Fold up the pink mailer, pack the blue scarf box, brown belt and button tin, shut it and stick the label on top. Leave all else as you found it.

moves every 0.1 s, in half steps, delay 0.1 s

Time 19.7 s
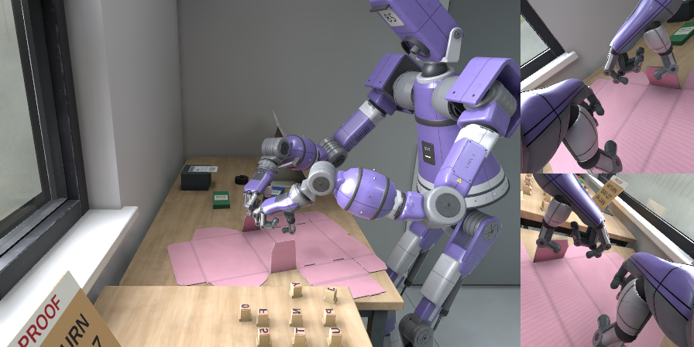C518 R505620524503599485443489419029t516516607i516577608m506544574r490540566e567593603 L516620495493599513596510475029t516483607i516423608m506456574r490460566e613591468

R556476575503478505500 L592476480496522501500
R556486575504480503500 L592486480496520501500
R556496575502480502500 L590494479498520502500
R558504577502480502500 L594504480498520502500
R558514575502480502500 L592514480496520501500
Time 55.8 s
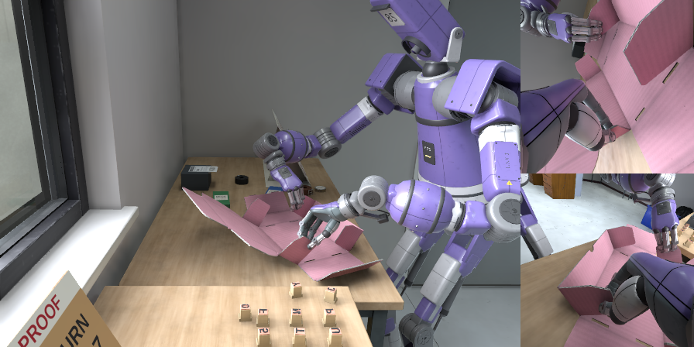C518 R532627555525596512545500411000t516541623i519552623m505554625r488555623e563587614 L537625487442576472544500410000t514462624i517450623m504448625r487449622e643591454

R478528487493502515500 L528530514490498518500
R484526491493502517500 L528536514494498507500i501514493m500509495
R489524492493502515500 L523540515494500501500t506467483i498508496m500508496
R494520491496502511500m500488493r500498499 L519544516488500498500i496505497
R496522489496502509500 L513546517483498494500t508466483m501506497
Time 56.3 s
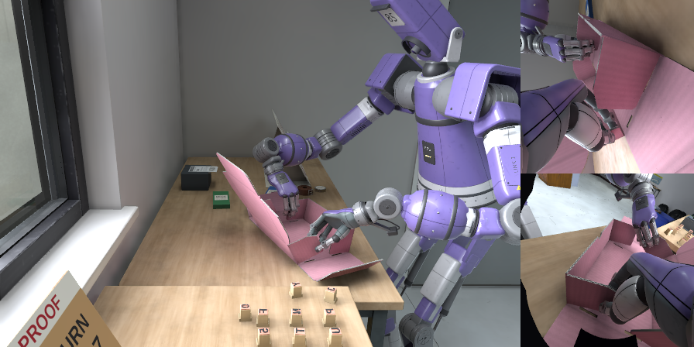C518 R528632553513599507544500410000t515541623i519553623m504555626r489545618e564589614 L543631491434567465543496410000t512462624i522450624m503449624r487449622e652595459

R498522487496500507500t503521491i501491496m501489494 L507544516481498492500t509467483i498509496
R498516489497500505500t502507498i500497499m502496498r500499500 L502532509487498495500i499512495m501507497
Rt501500500i500501500m501500500r500498499 L498518500495498497500t509469484i499514493
Rt501499500i499502501m500501500r500499499 L497512493
Rt501499499i499503500m500502499r500502499
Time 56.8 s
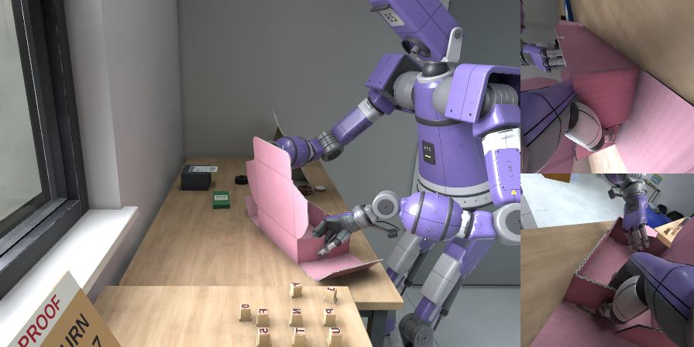C518 R528634551510599505545500410001t514539623i520553623m504557626r488546618e566590614 L544635494435564459544486411000t514461623i522448624m503449624r487450621e652598464

Rt501499499i500503500m501502499r500503500
Rt501495500i500507500m501507499r500509501
Rt500486501i501514502m500512500r500517503
Rt500486502i501514502m500512500
Rt500490501i501509501m500507500r500511502
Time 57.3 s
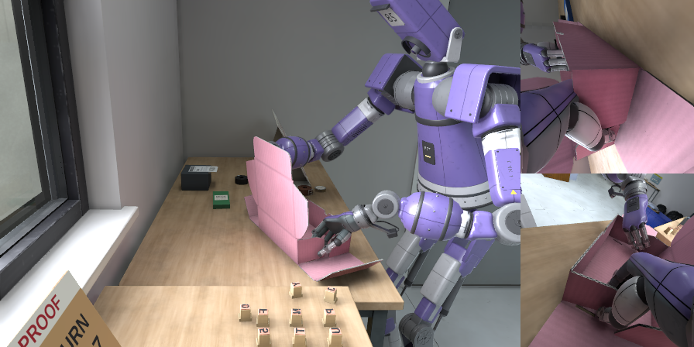C518 R528635551509599505544500410025t515527624i520567625m504568625r488561621e566590614 L544635494436564459544486411000t514461623i522448624m503449624r487450621e652598464

Rr499509501
Ri501501500
hold
Rr500502500 Lt509468484
hold
hold
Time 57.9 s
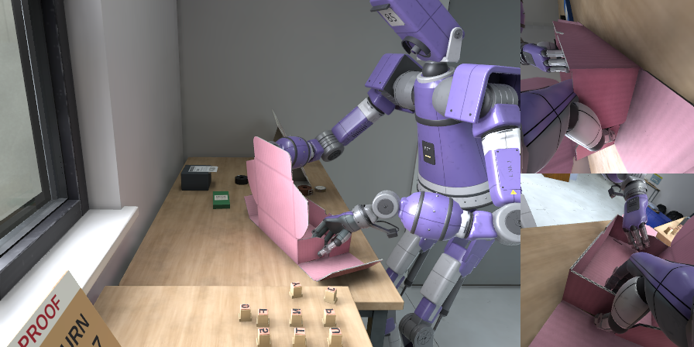C518 R528635551509599505544500410032t515523624i521570625m504571625r488570622e566590614 L544635494436564458544486411000t514461623i522448624m503449624r487450621e652598464

hold
hold
R498502500
hold
R498502498
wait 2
R497498504500500502500
R496496507500502502500
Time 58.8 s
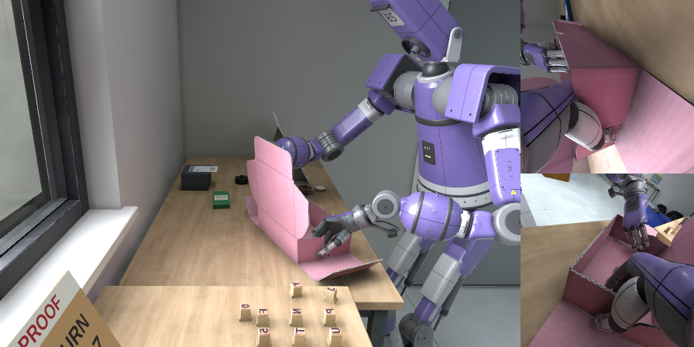C518 R528635551509600504544500410032t515523624i521570625m504571625r488571621e566590615 L544635494436564459544486411000t514461623i522448624m503449624r487450621e652598464

R498496510500502502500
R498492510497502504500t500497500i500503500m500503500r500503500
R498478508496502507500t500492500i500508500m500508500r500508500 Lt509468483i497515493r501504498
R499464506496502511500i500508500
R497446505493506515500
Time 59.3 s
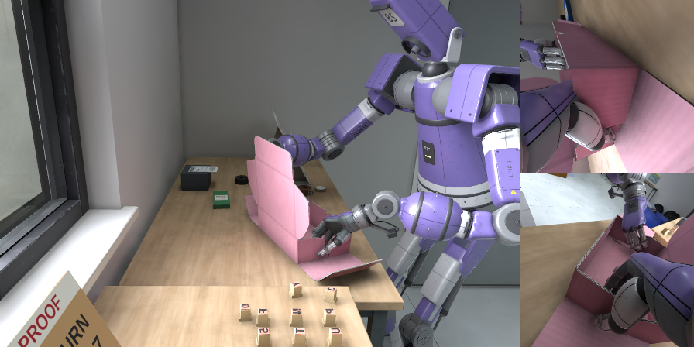C518 R528631553504600502543500410041t515519624i521575625m504575625r488576622e567589620 L544635494436564459544486411000t514461623i519448624m503449624r487450621e652598464

R495434503491512516500r500502500 Li503516492
R491444502487524514500e521506529
R485470503486536507500
R478494506485548501500
R475506511484554499500
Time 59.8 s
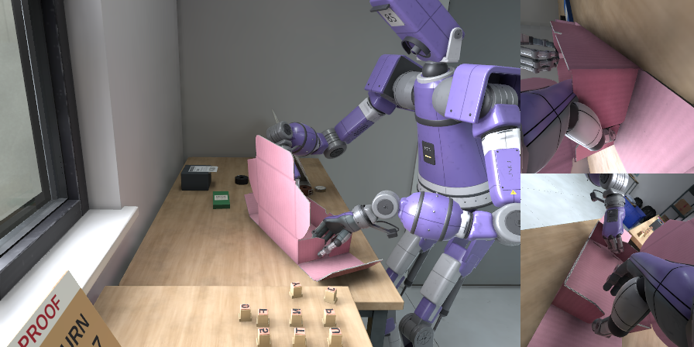C518 R525618554492599493522495403048t515515624i521578625m504578625r488579622e574591627 L544635494436565459543486411000t515461623i517449624m503449624r488451621e652598464

R474512525482558498500
R474512540482558498500
R474508558484556499500 Li503517492r500502499
R473506572484558501500e574516529
R472504580484558501500e575518521
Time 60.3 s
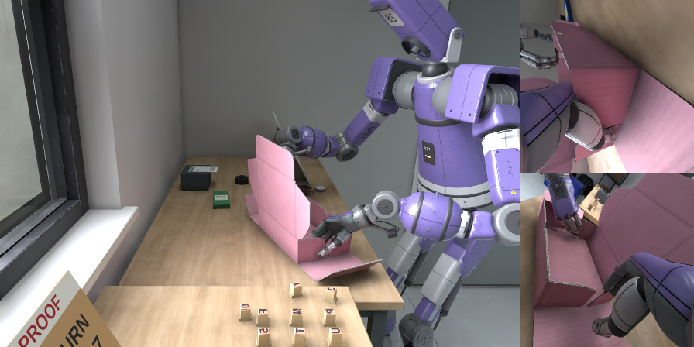C518 R517620567486597481464477410048t515515624i521578625m504578625r488579622e591596636 L544635494436565459543486411000t515461623i518448624m503449624r487450621e652598464

R473504582482558500500e571516512
R473504584482558500500e569516504
R473504584484558501500e563518490
R473504582484558501500e553522478
R474504578484554499500e544522472
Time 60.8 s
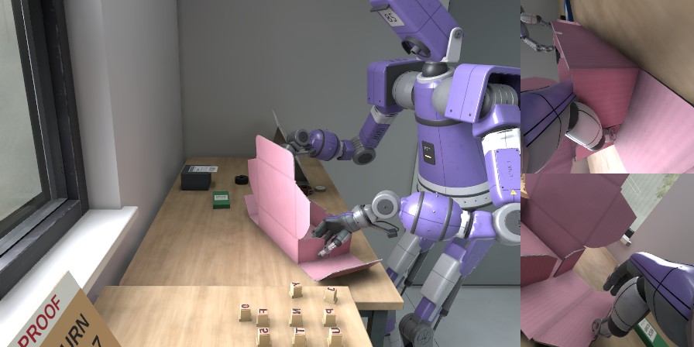C518 R510621588475594476426465442048t515515624i521578625m504578625r488579622e608601636 L544635494436565459544486411000t515461623i518448624m503449624r487450621e652598464

R485504546492534500500
R493502515498512500500
hold
hold
hold
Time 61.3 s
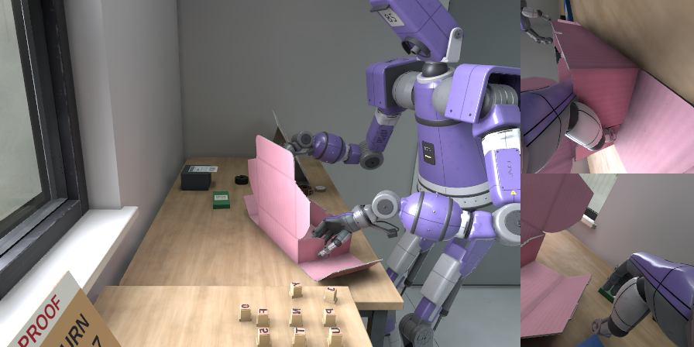C518 R507621596470592476416463460048t515515624i521578625m504578625r488579622e611603633 L544635494436565459544486411000t515461623i518448624m503449624r487450621e652599464

hold
R499502496 Lt507468483m501506498r501502500
R499500496
hold
R498500498
Lr500503498
